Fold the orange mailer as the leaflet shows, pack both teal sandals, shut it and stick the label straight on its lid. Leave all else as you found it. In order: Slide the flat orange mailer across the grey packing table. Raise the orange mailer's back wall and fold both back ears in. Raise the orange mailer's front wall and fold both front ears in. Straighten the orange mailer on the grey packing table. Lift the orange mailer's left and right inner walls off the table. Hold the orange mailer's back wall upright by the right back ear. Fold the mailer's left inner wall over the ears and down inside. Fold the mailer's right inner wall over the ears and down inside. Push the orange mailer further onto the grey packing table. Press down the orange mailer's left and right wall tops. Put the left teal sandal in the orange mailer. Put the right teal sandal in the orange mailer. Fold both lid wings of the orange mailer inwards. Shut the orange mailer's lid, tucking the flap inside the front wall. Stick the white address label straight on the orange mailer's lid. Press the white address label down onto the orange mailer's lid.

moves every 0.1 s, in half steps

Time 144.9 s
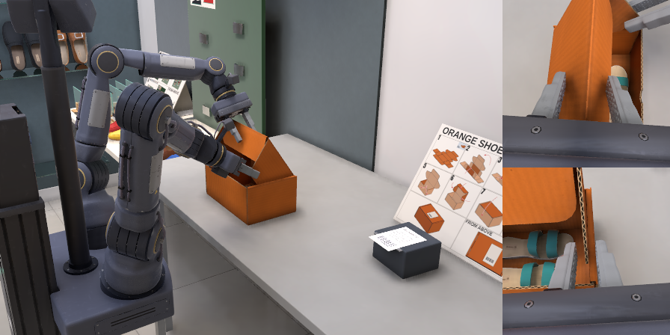C522 R502647607571556543553497415020e448576515 L498633639545575451416518449044e399575641

R441448460497500504504 L498504501503500498500
R456450458489500518500 L493514495509500488500
R484462468478502535505 L485524490516500475500
R511478482473502545500 L480530488519500469500
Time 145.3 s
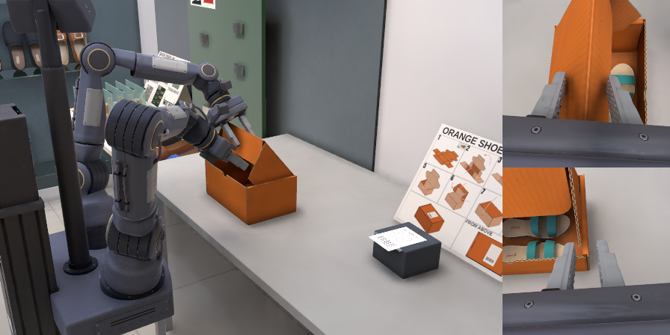C522 R495638600564567538553498415022e446580503 L497635638552573456418529451044e394574642

R523484487472502548504 L480534488521500468500
R528486489473502545500 L480536488521500468500
R526486490473500545500 L482536489521500468500
R526484490473500545500 L485536490519500469500
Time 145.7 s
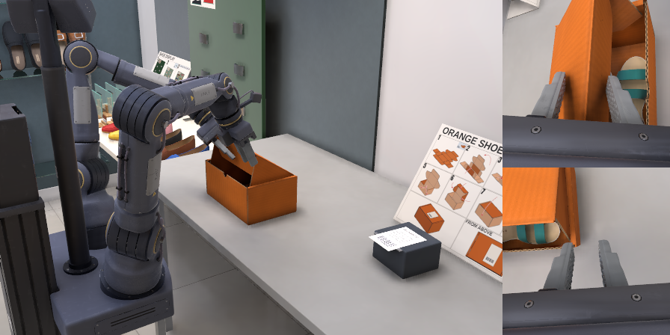C522 R501635597536591521552499415026e448576513 L493642636569564466428555457044e382573645

R525484491475502542500 L486534492518500474512
R513490495484500525500 L483524491503500496500
R503496498494500510500 L480514488488500520526
R498498497 L480504488481500531500
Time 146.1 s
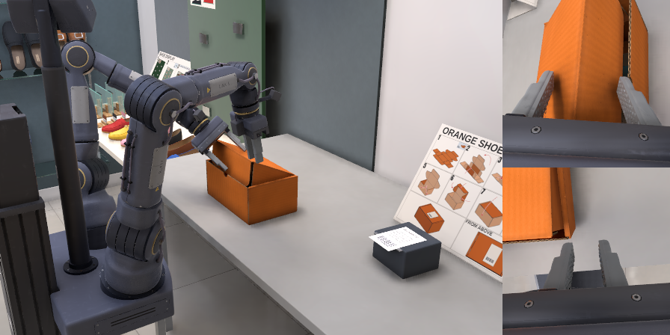C522 R504633596516598510552500415026e452574525 L490647634572561468431559458069e379574646

L479504487480500534516
L475508484479500537500
L476512486480500534500
L479516487480500534500
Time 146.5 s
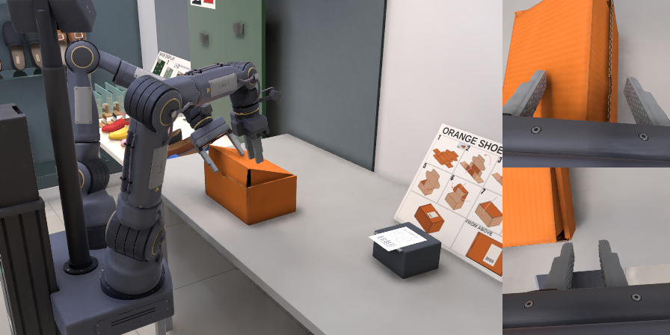C522 R504633596516598510552500415026e451574525 L485649631554573457419531451085e383573645

L482518489481500531500e542500485
L486528492482500529500
L491536492486500524500
L495526496492500514500
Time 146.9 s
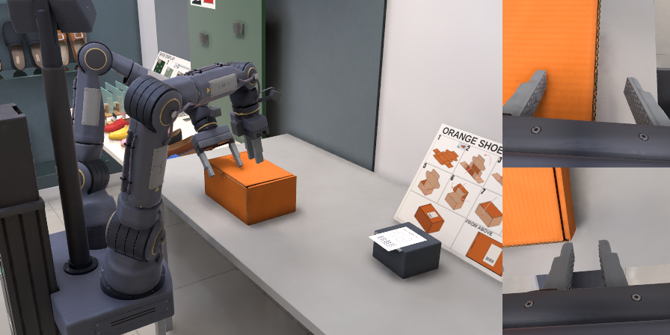C522 R504633596516598510552500415026e451574525 L483655630540576449415510448085e391574642

L496510497
hold
hold
R522508478514516492500 L487466519500492504496
R547518457528532484500 L480436541500480512487
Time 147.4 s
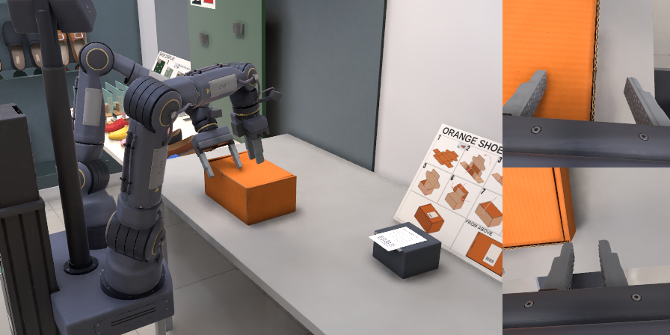C522 R506634594519597512548502412026e451575522 L482654631539577449416508446085e391574643

R555520446533540481500 L479436556503468517500
R557520447533540481500 L481460559503460521480
R557520447531540482500 L481472561501456522500
R556518445531540482500 L480474562501454522487
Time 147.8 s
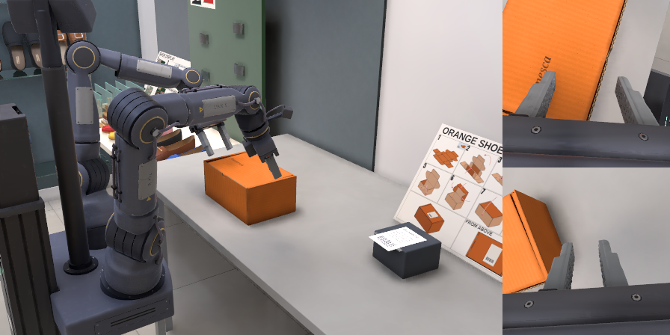C522 R518638583538589526522519404026e446578508 L478644643540583461433498426065e382573643

R558518444534540483500e477518451 L478472563504454523500
R558518444536538482500e479516459 L477472561504456523492
R557518443537538484500 L478472563502456524500
R557518443540536485500 L478472563502454524492
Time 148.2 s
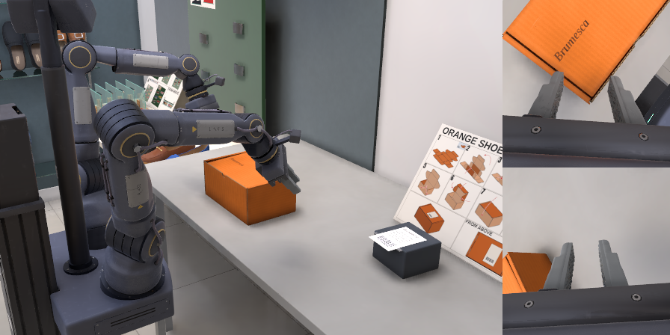C522 R529642573554577534502539408026e441581500 L474638655537589475459491409048e380573643

R557516443542532485500 L477474561504454523500e515496487
R555516444545530486500 L477474557503458521500e519496485
R553514447544526489500 L483482535501474513500e515498489
R549512452541522491500 L493494513500490504500
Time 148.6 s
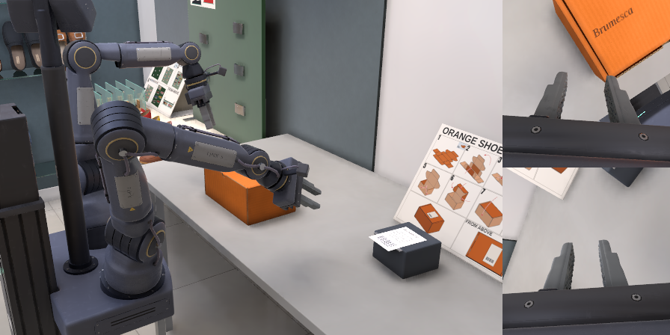C522 R543646559571557541486569429026e439581499 L469633668528595487491489401040e384572640

R549510449542520490500
R548512447542520490500
R549516445544520489500
R553516443547520490500
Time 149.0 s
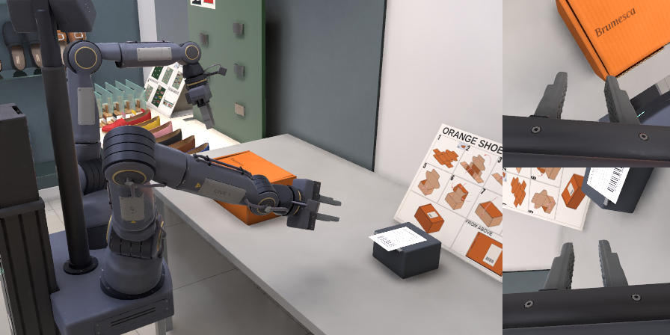C522 R553649549581537545484589457026e447591486 L470633668528595487492489401040e384572640

R553516440550520490497
R552516441550520490500
R542514451539516492500
R520508475520508495500
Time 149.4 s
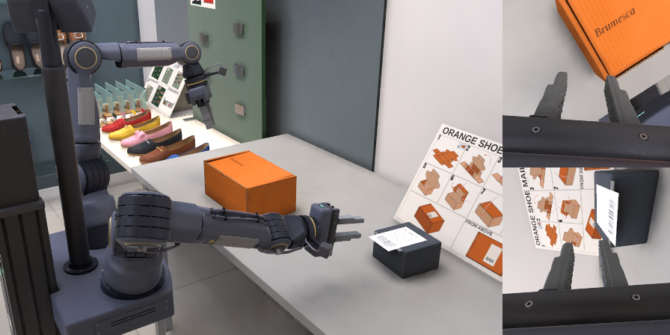C522 R564653538588517544486598489026e454614469 L470633668528595487492489401040e384572640

R503500494506504499500
hold
hold
hold
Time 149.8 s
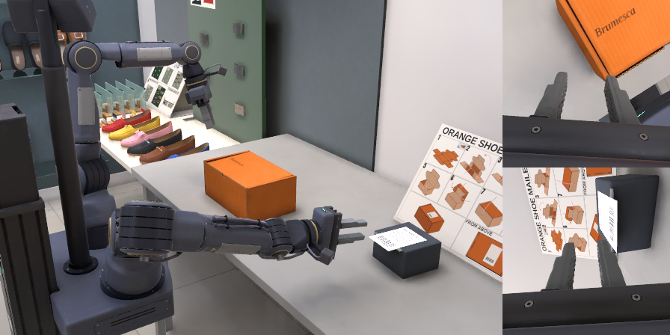C522 R565653536590514542487599494023e455615468 L470633668528595487492489401040e384572640

hold
R515522510
R533548518
R542554522
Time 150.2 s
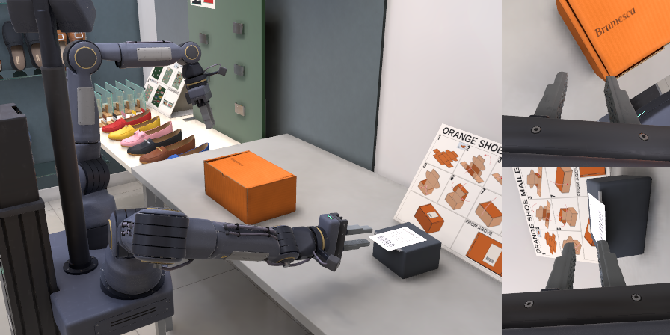C522 R569658538590514542487599494023e461619468 L470633668528595487492489401040e384572640

R542542522
R540524521
R536508519500500500477
R520498512
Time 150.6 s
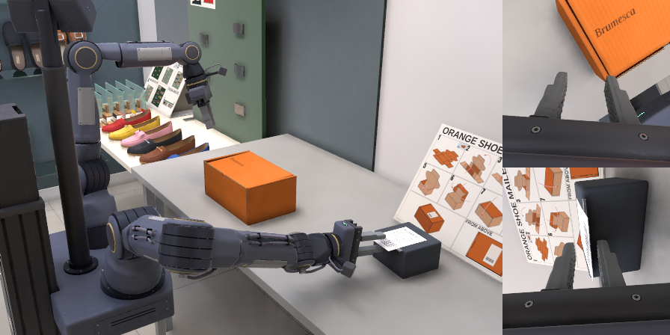C522 R579665542590514542487599494022e472625470 L470633668528595487492489401040e384572640

R505494504
R497494499
hold
hold
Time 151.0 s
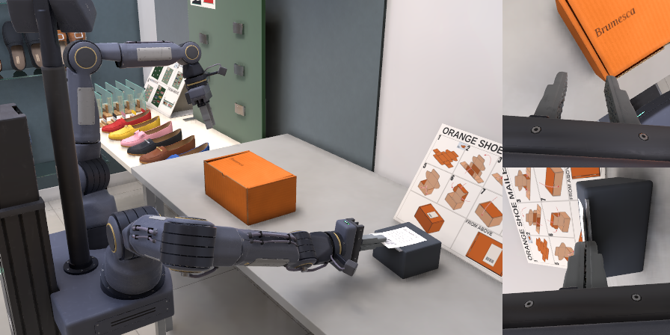C522 R579664543590514542487599494000e472625471 L470633668528595487492489401040e384572640

hold
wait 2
R492474498 L507500501502494503500
R484450493 L517500502501488506497
R468430488 L522500502499486507500
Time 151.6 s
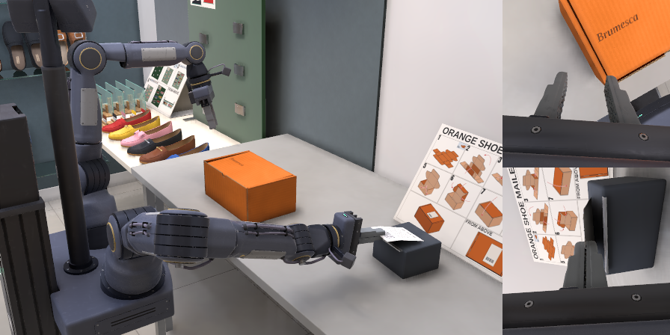C522 R578659542590514542487599494000e469621471 L472633668526596489497489401040e387572639

R456422491 L522502502499484507500
R436424517 L522502502501484506500
R423438550500498500500 L522500502501486506500
R412452577500496500500 L523500503502486508500
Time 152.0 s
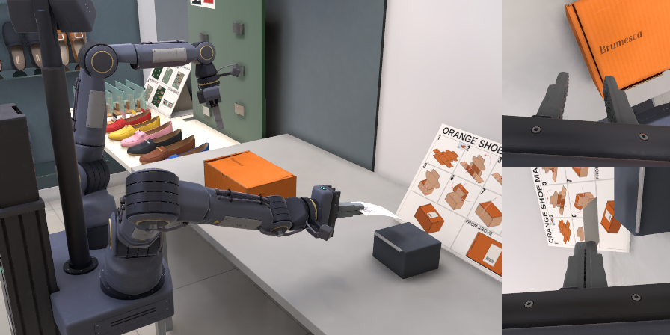C522 R563643548589515543487599494000e457604476 L478633669521597492510490401037e396573636

R413466586499496498500 L522502502502484508497
R411470591501496497500e466422574 L522502502501484506500
R411468594502496499500e464428578 L522500502499486507500
R410470597500496500500e466444565 L522500502499486507500
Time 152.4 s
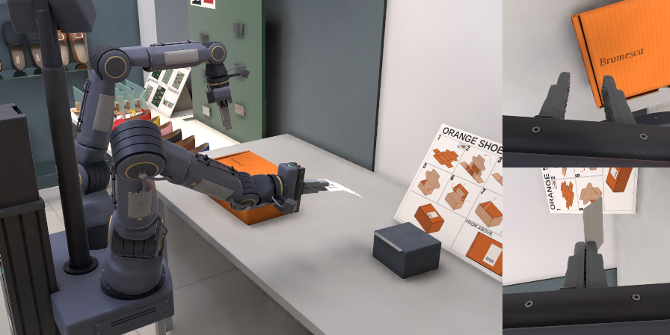C522 R545637568588514545487599494000e449587491 L483634669516599495521492403034e405575633

R411470591500496500500 L521500500501484506500
R411470591500496500500 L521500500501484506500
R410470592499494498500 L521500500501486506497
R410472597 L522502502501486506500
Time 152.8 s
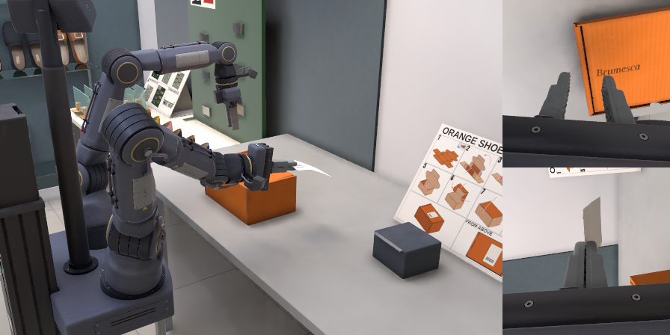C522 R529632585587515547487599493000e445582499 L487634669512599497531494405034e412578631

R410476597502496499500 L522500499499486507496
R414486596500496500500 L523500501499484507500
R414500601500494500500 L522500502502484508500
R420514602 L521500500502486508500
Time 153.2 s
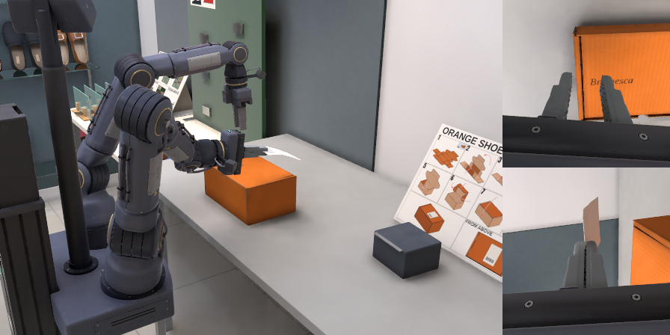C522 R509630608585515550488599492000e448576514 L493634669505600499543497410030e421582631

R423528600502496499500e483468638 L521500500501486506500
R424536602502496499500 L522500499499484507500
R430536597500496500500 L521500500499486507497
R456524561500496500500 L513500499500492504500
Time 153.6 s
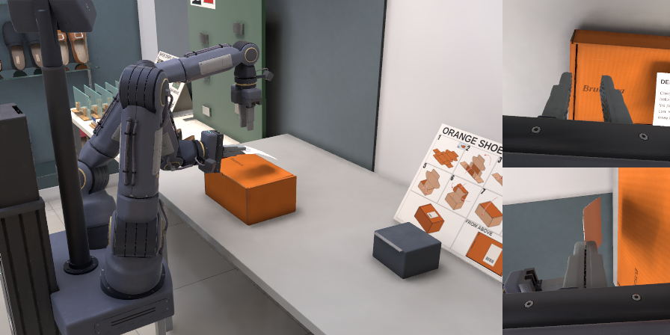C522 R494638629584514552488599492000e444572543 L498635669500600500552500415030e429587631

R483508519
hold
hold
hold
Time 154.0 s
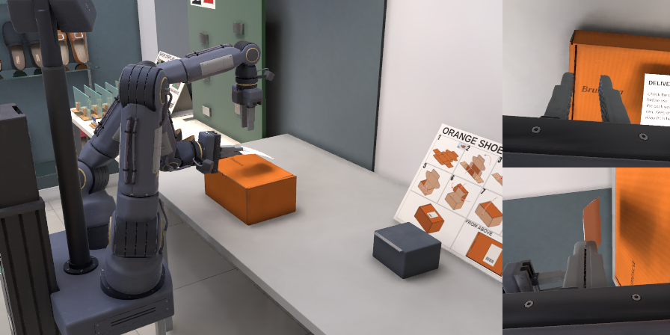C522 R494638630584514553488599493000e443572546 L498634669500600500553500415027e430588632

hold
hold
R498512501 L510508476
R498528501 L520514454
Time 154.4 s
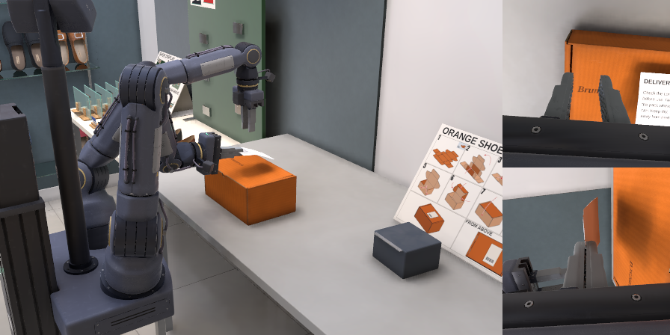C522 R494640630584514553488599493000e443572548 L499636666500600500553500415027e430588631

R497534499 L526518444
R496534500 L526516444
R496528500496500505500 L526516444e517512470
R496520497494500510500 L526516444
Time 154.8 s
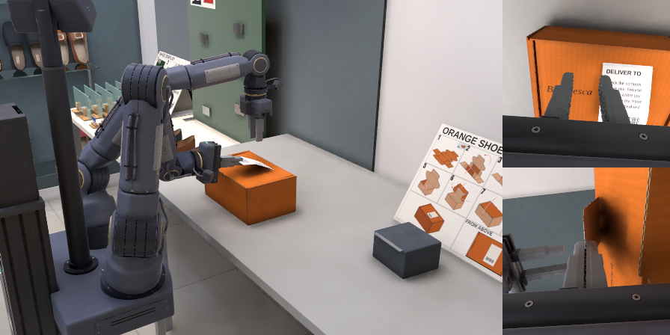C522 R493647630583517553486599491000e442573555 L505640654500600500553500415027e433589625

R495516496493500513500 L526516444
R495516496492500511500 L525518447
R495516498492500511500 L520526450
R495516498491500512500 L511532455
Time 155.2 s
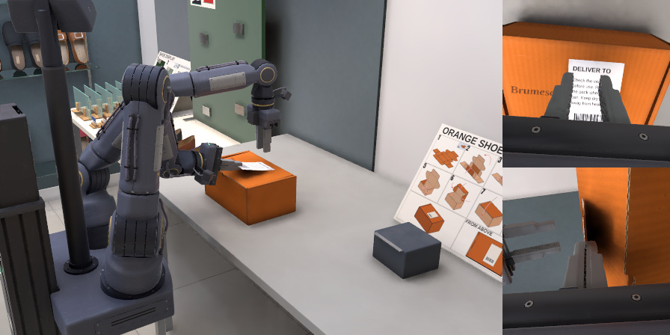C522 R493651630581527551477596486000e443572552 L510645643500600500553500415027e436592620

R494516497491500512500 L497544465
R495516496492500511500 L486550480
L488548491
R497502499499500503514 L494536497
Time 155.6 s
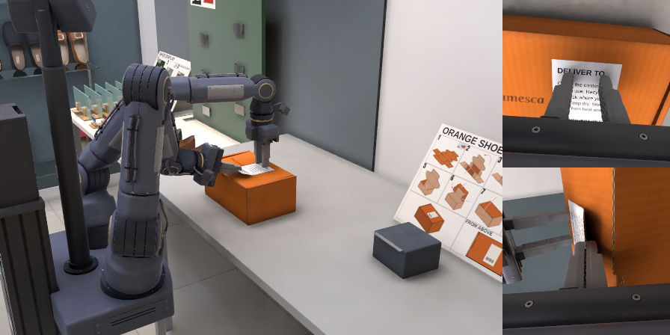C522 R492653629580534550471594482000e444572551 L509655639500600500553500415027e434591615

R497496499 L497520499
R497492499
R497492499 L497506499
R494492497 L497504499
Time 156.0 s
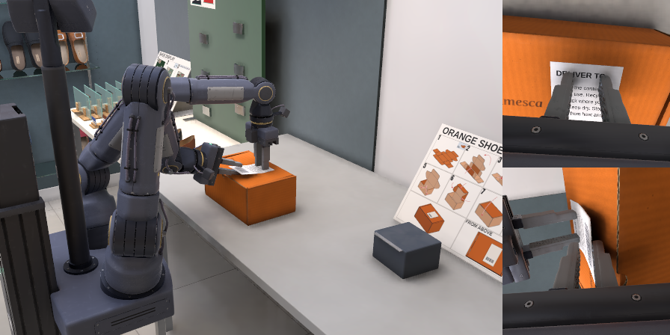C522 R492652629579534550471594482014e444572550 L508656639500600500553500415027e434591615

R473492485 L493492495
R451490470500500500506 L482480489
R432480456 L464484477e468478479
R428472449500500500506 L451500470e458474471
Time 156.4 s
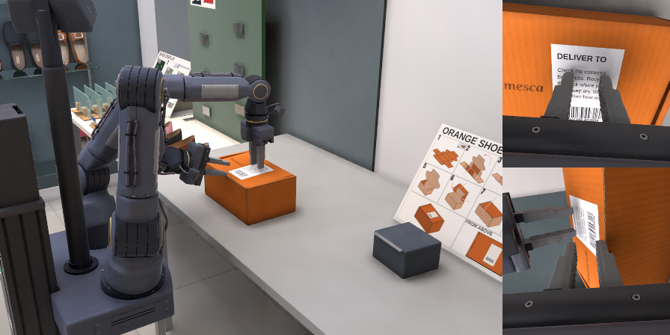C522 R481649622579535550471594482026e442571542 L503654636500600500553500415027e430589613

R462472445 L464514477
R509476447497502504506 L484520493
R535480448496502505500 L498514501
R537480447497500504506 L498504501
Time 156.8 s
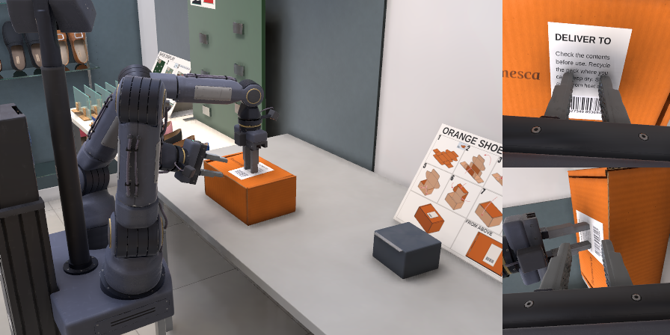C522 R482644611579537549469593480038e446573525 L500656634500600500553500415027e426586610

R535482448497500504500 L494492497
R535480448497500504506 L483480491
R532478447497500504500 L465482478
R531478446497500504506 L451498470
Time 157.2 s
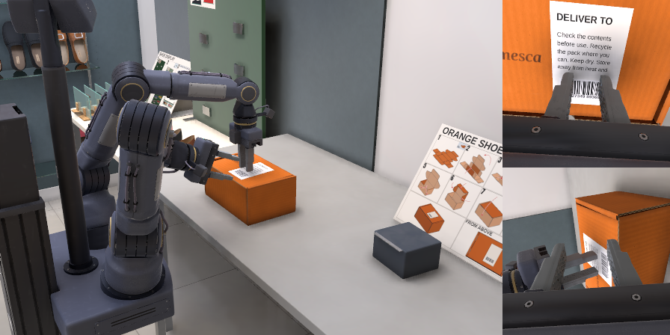C522 R490640600577540549466592479050e450580504 L495654631500600500553500415027e422584610

R532480447497500504500e514552414 L465514478
R531482453e512552424 L484520493
R519488473498502501500 L497514499
R507494487498502501500 L498506501
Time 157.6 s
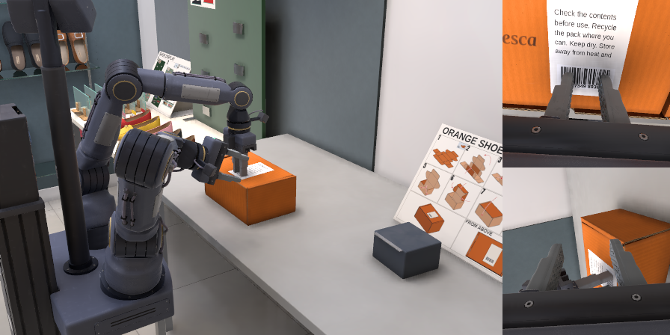C522 R496637592577542548464591478050e452590489 L492656629500600500553500415027e418582608

hold
hold
hold
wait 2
R497498504
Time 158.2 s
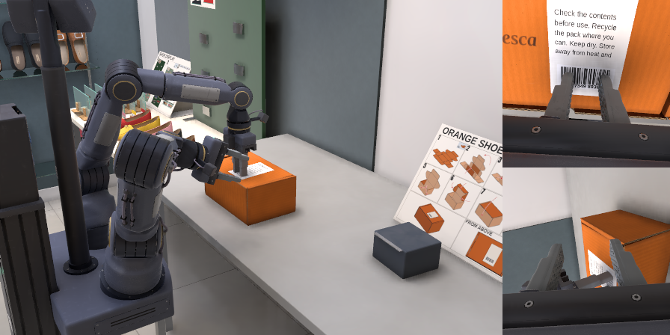C522 R495637591577543548464590477050e452590488 L492656629500600500553500415027e419582608

hold
hold
hold
L489458509500500500503
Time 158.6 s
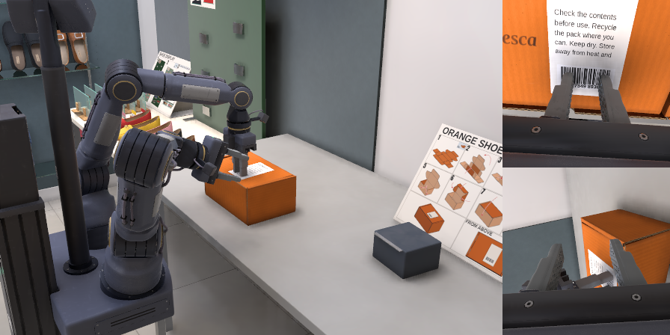C522 R495637592577543548464590477050e452590489 L492656629500600500553500415027e419582608

L476418518500500500510
L448416538e449472524
L424440557500500500518e433468528
L409452567e425468538
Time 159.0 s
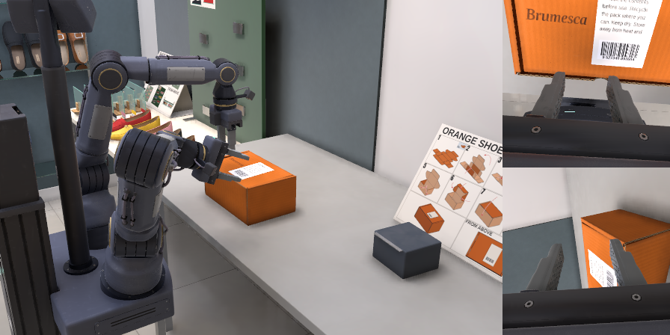C522 R495637592577543548464590478050e452590489 L481640638501600500553500415045e408577613

L408456568500500500508e422472541
L408458570
L409458567501500502507
L408458568
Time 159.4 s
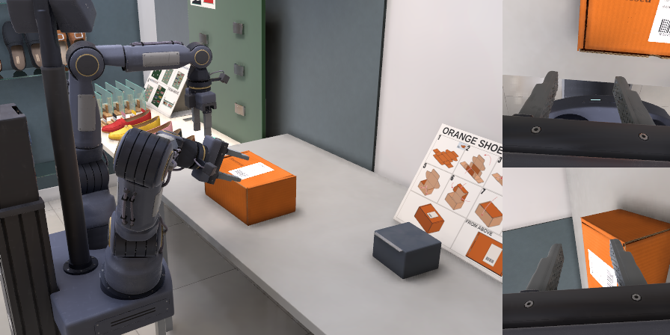C522 R495637592577543548464590477050e452590489 L462631653501600500553500415060e391571623

L414460564
L446476542
L479492516
hold
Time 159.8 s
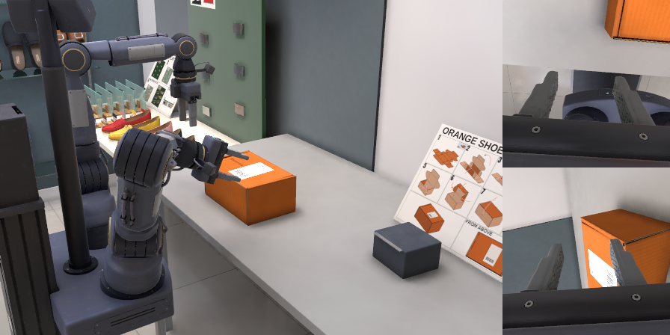C522 R495637592577543548464590477050e452590489 L452627661500600500553500415060e380571631

hold
hold
hold
hold
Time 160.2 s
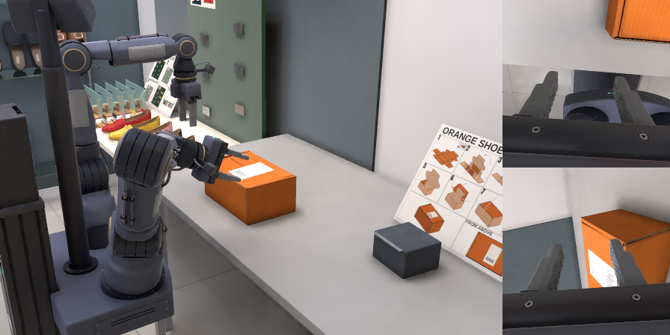C522 R495637592577543548464590477050e452590489 L452627661500600501553500415060e380571631

hold
hold
hold
hold
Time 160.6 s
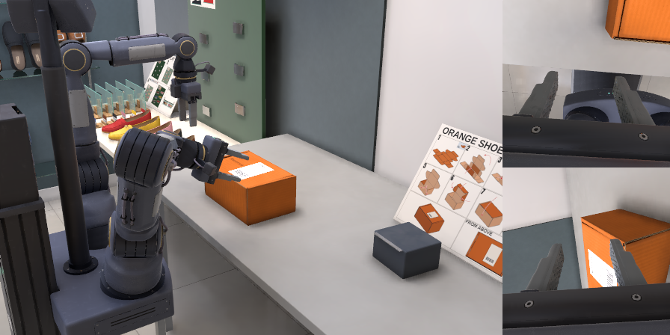C522 R495637592577543548464590477050e452590489 L453627661500600501553500415060e380571631

done
